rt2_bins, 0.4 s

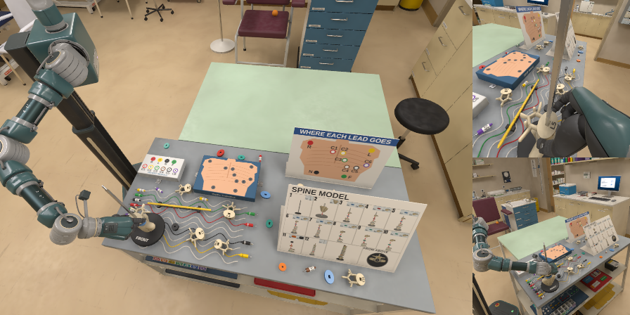R 135 -636 137, 24 44 -87, 89 -46 1, 30, tips 16 15 125, 15 76 125, 6 45 63, -10 43 56, -22 41 51. Base. Camera 430 -1067 969, 14 56 -82, 95 -30 -5

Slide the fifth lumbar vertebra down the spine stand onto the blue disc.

0 128 128 122 128 128 128 214 128 122 129 127 134 130 128 128 128 128 128 128 128 128 128 128 128 128
